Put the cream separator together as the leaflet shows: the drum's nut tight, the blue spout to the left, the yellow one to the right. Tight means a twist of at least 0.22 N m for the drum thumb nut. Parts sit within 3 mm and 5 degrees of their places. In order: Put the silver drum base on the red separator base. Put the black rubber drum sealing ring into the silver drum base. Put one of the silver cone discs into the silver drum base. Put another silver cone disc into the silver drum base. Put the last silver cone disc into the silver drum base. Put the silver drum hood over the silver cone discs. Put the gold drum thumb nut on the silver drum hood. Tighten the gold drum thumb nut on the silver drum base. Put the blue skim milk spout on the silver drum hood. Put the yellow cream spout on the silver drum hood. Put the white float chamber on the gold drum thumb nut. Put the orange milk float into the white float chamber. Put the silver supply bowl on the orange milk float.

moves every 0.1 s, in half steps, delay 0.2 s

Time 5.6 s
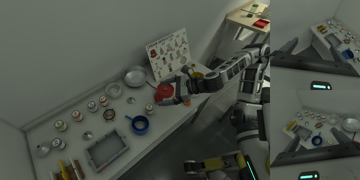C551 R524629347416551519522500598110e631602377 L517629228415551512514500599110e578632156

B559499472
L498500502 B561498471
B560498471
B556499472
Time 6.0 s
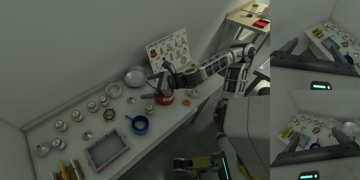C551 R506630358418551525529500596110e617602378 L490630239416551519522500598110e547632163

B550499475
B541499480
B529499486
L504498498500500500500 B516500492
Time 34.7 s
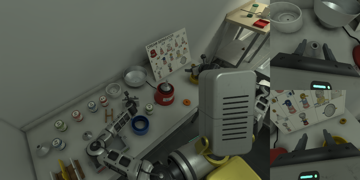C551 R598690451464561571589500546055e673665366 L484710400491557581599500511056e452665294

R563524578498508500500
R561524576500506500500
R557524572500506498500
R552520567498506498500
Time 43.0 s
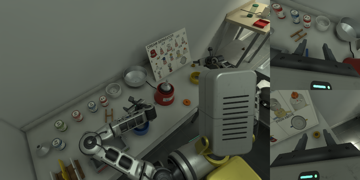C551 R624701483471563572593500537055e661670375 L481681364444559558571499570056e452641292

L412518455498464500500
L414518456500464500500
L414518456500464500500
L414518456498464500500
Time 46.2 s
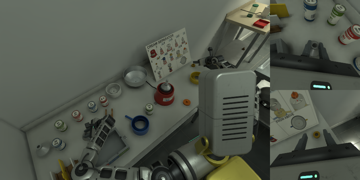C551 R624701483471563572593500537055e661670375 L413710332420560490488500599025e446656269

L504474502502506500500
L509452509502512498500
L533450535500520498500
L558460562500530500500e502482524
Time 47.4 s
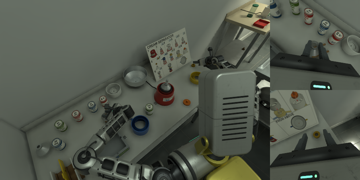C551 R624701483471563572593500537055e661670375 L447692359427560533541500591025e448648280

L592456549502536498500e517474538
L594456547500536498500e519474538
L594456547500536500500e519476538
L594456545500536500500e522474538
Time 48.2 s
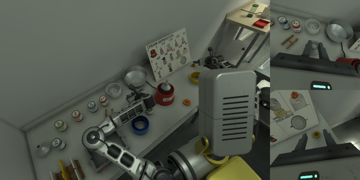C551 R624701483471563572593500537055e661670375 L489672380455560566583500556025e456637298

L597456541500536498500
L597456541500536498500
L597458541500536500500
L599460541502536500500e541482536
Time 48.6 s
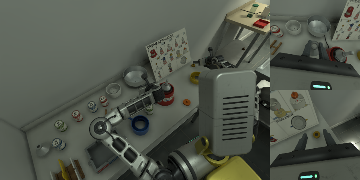C551 R624701483471563572593500537055e661670375 L510662389475560576595500531025e463632306

L601466542502536500500e543484536
L601470540502536500500e547490539
L593484537500532500500
L577500531500528500500
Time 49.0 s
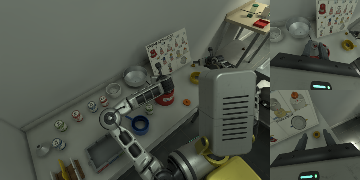C551 R624701483471563572593500537055e661670375 L533654398497560580600500504025e472629315

L548518521500520498500
L521528508502510498500
L506522503502504500500
L502508500500502500500
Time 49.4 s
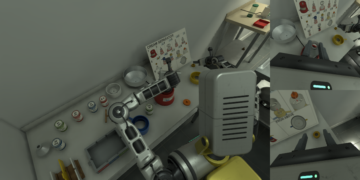C551 R624701483471563572593500537055e661670375 L547655404511560579599500486025e480630322

hold
hold
hold
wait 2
L496506502
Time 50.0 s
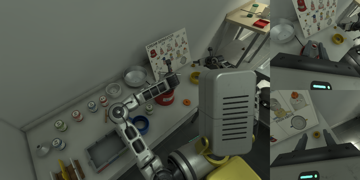C551 R624701483471563572593500537055e661670375 L547657404512560579599500485025e480632322

L494514503
L496526502
L500536500
L500534500
L500528500
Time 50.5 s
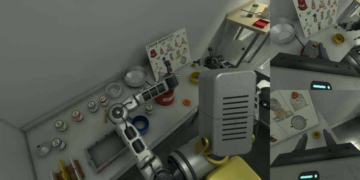C551 R624701483471563572593500537055e661670375 L547660405512560579599500485025e479634322

L500524500
L500524500
L498532500
L500538500e498512502
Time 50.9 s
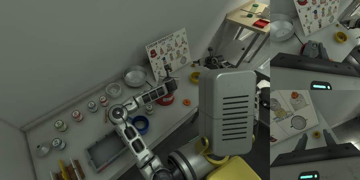C551 R624701483471563572593500537055e661670375 L547667405512560579599500485025e478637323

L500534500
L500526500
hold
L500504500
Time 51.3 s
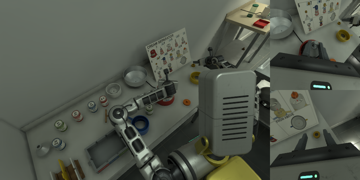C551 R624701483471563572593500537055e661670375 L547674405512560579599500485025e478640324

hold
hold
L500500500500500500527
hold
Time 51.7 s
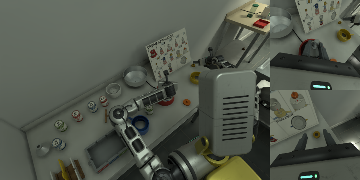C551 R624701483471563572593500537055e661670375 L547676405512560579599500485025e478641324

hold
hold
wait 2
L496484478500500500508
L488468455
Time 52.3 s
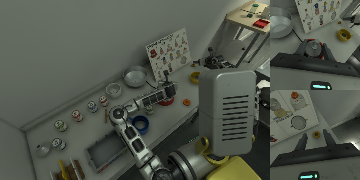C551 R624701483471563572593500537055e661670375 L547676405512560579599500485052e478641324

L465466442500494500500
L442474438500488500500
L419488440500484500500e443490440
L407498445498482500500e440496432
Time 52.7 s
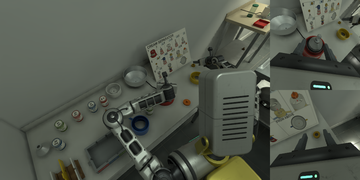C551 R624701483471563572593500537055e661670375 L541670395510560580599500488060e473638319

L400504450498482500500e443504426
L398506452500482500500e447508421
L400508452500482502500
L400508452498482502500
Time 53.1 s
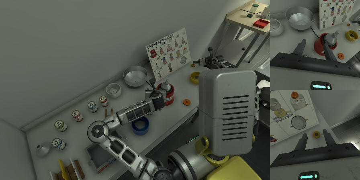C551 R624701483471563572593500537055e661670375 L521670383500560580600499501060e460638304

L398508454498482500500
L398508454500482500500e471520407
L400510454500480500500e479516408
L400510454500482500500
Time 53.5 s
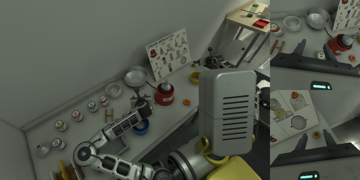C551 R624701483471563572593500537055e661670375 L498671372489560579599500514060e450642285

L400510454498482500500
L400510454498482500500
L400508456500482502500
L398508456500480502500
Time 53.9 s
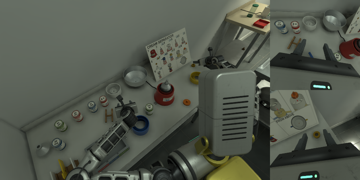C551 R624701483471563572593500537055e661670375 L476673362478560577596500528060e446647264

L400510454500480500500
L400510454500482500500
L400510454500482500500
L400510454500482500500
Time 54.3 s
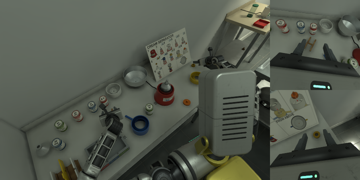C551 R624701483471563572593500537055e661670375 L453675352467560573591500541060e448652246

L400510454500482500500
L398510454500482500500
L400510454500482500500
L400510454500482502500
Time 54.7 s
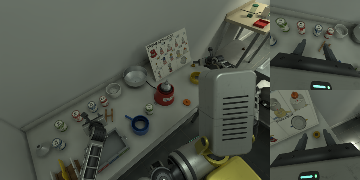C551 R624701483471563572593500537055e661670375 L431678342458560568585500553060e452655234

L400510454500480502500
L400510454500480500500
L400510454500482500500
L400512454500482500500
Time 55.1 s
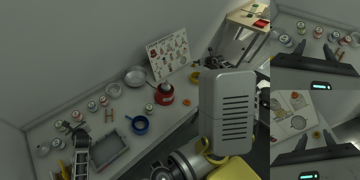C551 R624701483471563572593500537055e661670375 L408680332448560561576500565060e455656229

L400512454500482500500
L402510455500482500500
L402510455500482500500
L402512455500482502500
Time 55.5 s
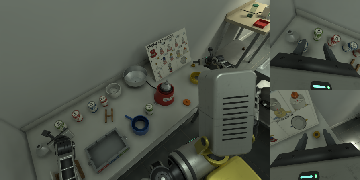C551 R624701483471563572593500537055e661670375 L386683321441560553567500575060e454656229

L406512457500482502500
L415512462500484500500
L434514472500488500500
L454512482500490502500e489496527
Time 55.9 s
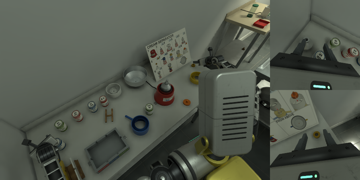C551 R624701483471563572593500537055e661670375 L364685311434560545556500583060e452656234

Re502496500 L477508492e495492516
hold
L498498500
hold
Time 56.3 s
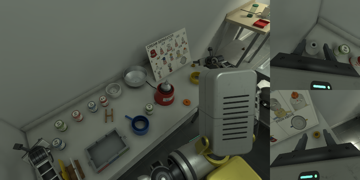C551 R624701483471563572593500537055e661670375 L356688308431560541551500586060e450655240

hold
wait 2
L495522506
L489544511
R500500500 L483556514500500498500
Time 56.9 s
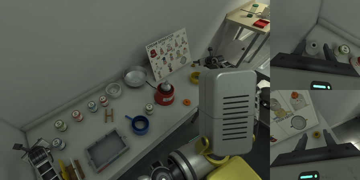C551 R624701483471563572593500537055e662670375 L356687308431560541551500586060e450655240

L481554514
L483546510
L487532507
L494516503
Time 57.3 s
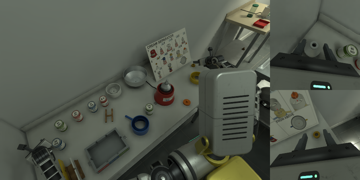C551 R624701483471563572593500537055e662670375 L352698311432560541551500586060e448656246

hold
hold
L500498500500500500460
L500500500500500500460
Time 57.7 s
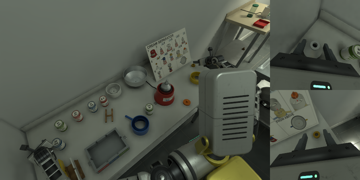C551 R624701483471563572593500537055e662670375 L351703312432560541551500586060e447657249

L500500500500500500460
L500500498498500500468
L500496500
L502474500500502500500
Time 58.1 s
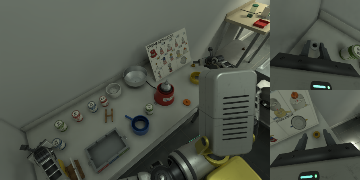C551 R624701483471563572593500537055e662670374 L351703312432560541551500586031e447657249

L504444502500506502500
L513420507500510502500
L525406514500514500500
L542408522500516500500
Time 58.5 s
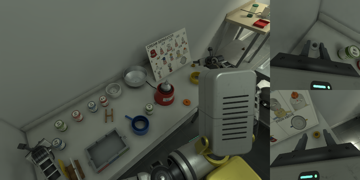C551 R624701483471563572593500537055e662670375 L351697312432560542553501585031e447656248

L557416530500516500500
L569428535500516500500
L579438540502518500500
L584448542502518500500
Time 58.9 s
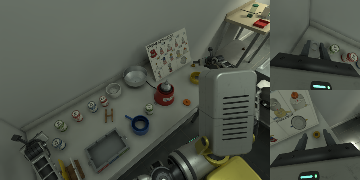C551 R624701483471563572593500537055e662670375 L360677316437561549562501578031e449653243

L588454543500516498500
L590460545500516498500
L592466547500518500500
L594472547500518500500
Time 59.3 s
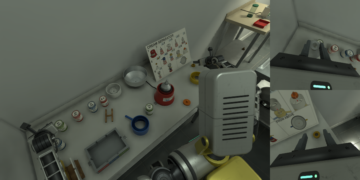C551 R624701483471563572593500537055e662670375 L378665325444560557572500570031e450653238

L596474547500516498500
L598478547500516498500
L598480547500518500500
L598482547500518500500
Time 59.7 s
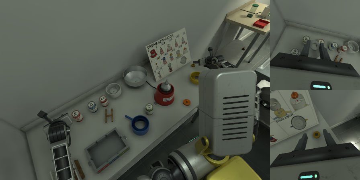C551 R624701483471563572593500537055e662670375 L399658335452561563580501560031e450653238

Re502500500 L598486547500518498500e494484520
L598486547502518498500e494482524
L598484545502516500500e493482529
L598492545500516500500e493482535
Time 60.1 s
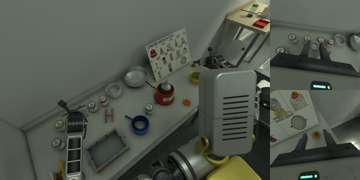C551 R624701483471563572593500537055e662670375 L421654345461561569587500549031e449651242

L598492547500518500500e494476542
L598492545500518500500
L598490545500516500500
L598492545500516498500
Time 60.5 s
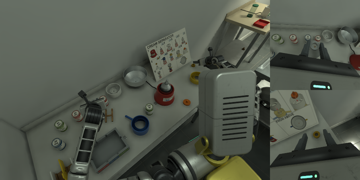C551 R624701483471563572593500537055e662669375 L443652356470560574593500538031e448646249

L598492545500518500500
L598494543500518500500e504470559
L598494545500516500500
L598492545500516500500
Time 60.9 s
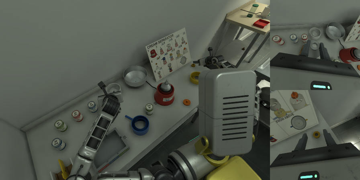C551 R624701483471563572593500537055e662669375 L465650366480561577597500525031e447641262

L598492543500516498500
L598492543502518498500
L598494545502518500500e528470569
L598494543500516500500
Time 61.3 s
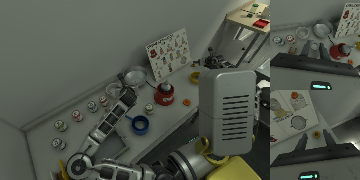C551 R624701483471563572593500537055e662669375 L487649376490561579599500513031e450634277

L598492543500516500500
L598494543500518500500
L598494543502518500500
L596494543502516500500e550484565
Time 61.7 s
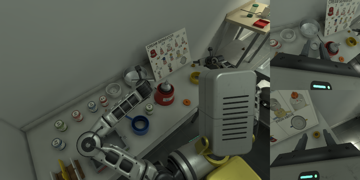C551 R624701483471563572593500537055e662669375 L509647386500561579600500500031e457628294

L595496541500514500500e553484559
L587498538500512500500e553488553
L573500533
L554506523502502498500
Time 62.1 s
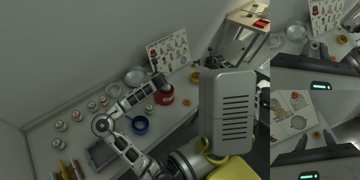C551 R624701483471563572593500537055e662669375 L530646395509561579599500488031e469625309

L537510516
L517508508
hold
hold
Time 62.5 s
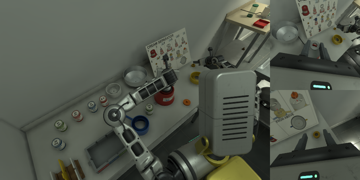C551 R624701483471563572593500537055e662669375 L543648401512560579599500485031e478624317

hold
hold
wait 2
L509504511
L516510520
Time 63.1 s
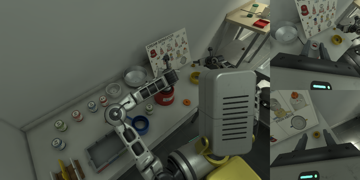C551 R624701483471563572593500537055e662669375 L544648401512560579599499485031e478624317

L514518517
L509524509
L504532502
L502542500
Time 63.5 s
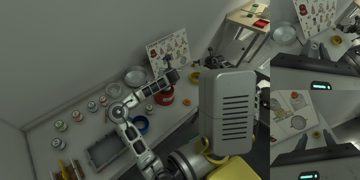C551 R624701483471563572593500537055e662669375 L546650404512560579599500485031e481625320

L500548500
L500548500
L500540500e498512504
L500532500
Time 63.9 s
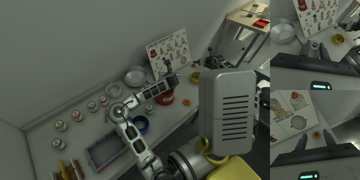C551 R624701483471563572593500537055e662669375 L547659405512560579599499485031e480630321

L500524498
L498522498
L498522500
L500522500
